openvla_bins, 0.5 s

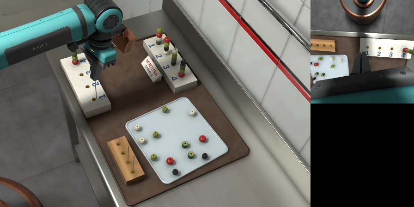R -185 -86 1258, -20 71 68, -68 -60 43, 1. Camera 1132, 5 -61 -79

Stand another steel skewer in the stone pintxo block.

89 72 178 128 128 128 0
